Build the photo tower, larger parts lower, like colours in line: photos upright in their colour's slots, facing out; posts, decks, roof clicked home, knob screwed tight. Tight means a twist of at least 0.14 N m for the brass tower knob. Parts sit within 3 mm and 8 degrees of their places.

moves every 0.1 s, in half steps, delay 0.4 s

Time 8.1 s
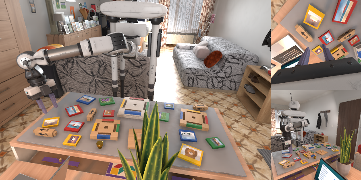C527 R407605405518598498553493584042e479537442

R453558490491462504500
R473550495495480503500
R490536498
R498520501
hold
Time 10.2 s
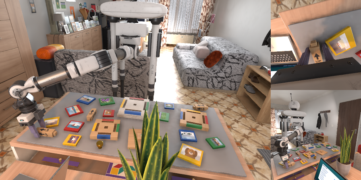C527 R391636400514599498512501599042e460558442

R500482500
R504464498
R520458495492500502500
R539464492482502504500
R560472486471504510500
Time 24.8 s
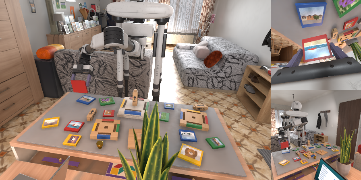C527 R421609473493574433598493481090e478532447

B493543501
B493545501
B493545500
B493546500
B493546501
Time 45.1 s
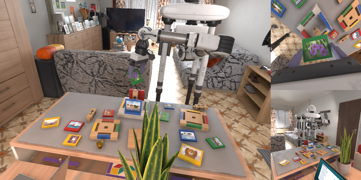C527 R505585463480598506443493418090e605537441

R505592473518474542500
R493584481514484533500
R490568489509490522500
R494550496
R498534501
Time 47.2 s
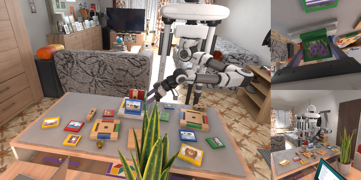C527 R519618454429570512484501401090e651582459

hold
R500500500500500500512
hold
hold
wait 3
R509494500
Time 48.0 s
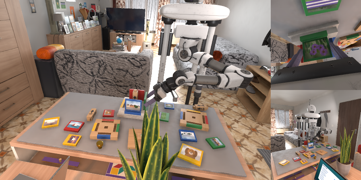C527 R519620454429570512484501401090e650583459

R523482498e522498518
R538474482490504498500e527488523
R545474460474514493500e524476517
R545486438455524486503e514462506
R541500420441532480500e505454496
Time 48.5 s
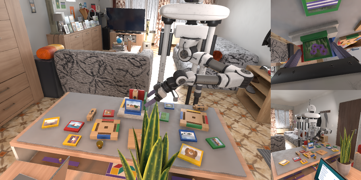C527 R521619454429570512484501401102e651583459

R540508409433536477500e498446492
R540510407433538472500e501448493
R544510407434540470500
R545508409436542469500
R548508410439544470500
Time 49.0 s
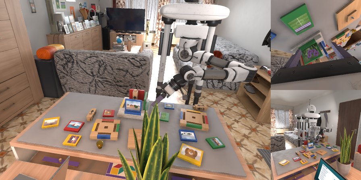C527 R531616439438578498464470412102e656576462

R550504411440544469500
R552500410440544467500
R552496410440544467500
R553494408440544467500
R554492405441542466500
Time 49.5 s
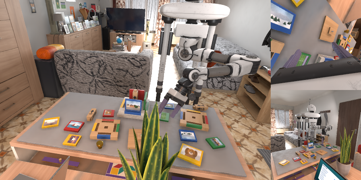C527 R543618415453583471427445460105e656564461

R551490404442540464500e508480512
R551490404441536462500e503484507
R542502417449532465500
R529518441463526469500
R513532467479516479500
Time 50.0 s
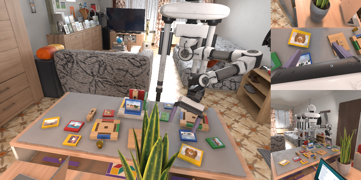C527 R556617391460573445409464520105e658557465

R505534487491506491500
R499526498
R500512500
hold
hold
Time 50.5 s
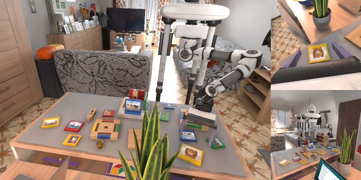C527 R564620374462561431412499548105e658557464

R499514498
R497530499
R497542499e497532495
R498544501
R500538500
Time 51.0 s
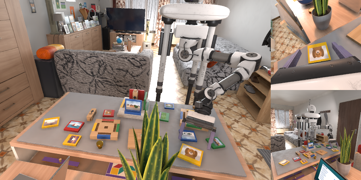C527 R564623374462561430412500547105e658561464

R501534502
R500522500
R500514500500500500460
R500506500500502500460
R500502500500500500460
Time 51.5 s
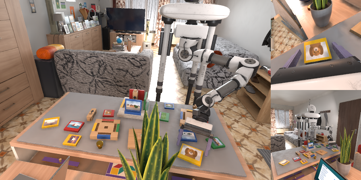C527 R564633374462561430412500547105e657569463

R502500499500500500460
R500500500500500500490
R500500500500500500490
R500496500500500500490
R500480500e502476499
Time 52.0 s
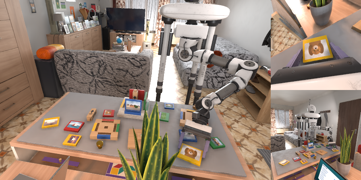C527 R564636374462561431412499547091e657572463

R496458500499502498500e497458495
R471438505495510489500e482436482
R444426509490518478500e462416467
R418426520495524471500
R406432526507524468500
R403440534517522467500e407400456
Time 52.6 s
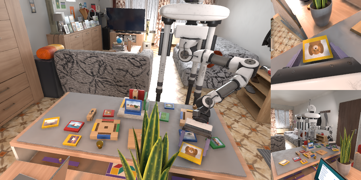C527 R563632374462561431412500548091e657568463

R406448539526520467500e414444460
R406456548532522469500e422488458
R403458556536526469500e412496456
R402460563539530470500e399492458
R401460570541532471500e386488462
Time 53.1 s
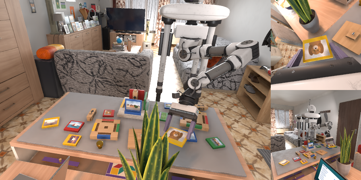C527 R543614380465571439426519564091e640542453

R402462577542536473500e380496467
R403466580541538474500
R406470586539542474500
R410474590537544475500
R418478596533546477500
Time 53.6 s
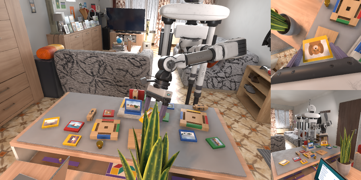C527 R518602395478593472449513585091e616538443

R422484600529546477500
R431492605521548474500e375500523
R442502608514550469500
R461516612502546463500
R480532610491538458500
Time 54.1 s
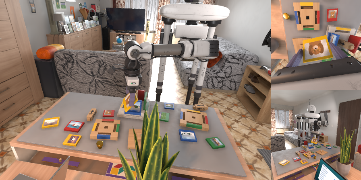C527 R494594418497599511486489598091e582540439

R507548597475520452500
R525560579464504453500
R530566552464494462500e447504532
R524564526472492474500e457500530
R513550509484494486500e476502519
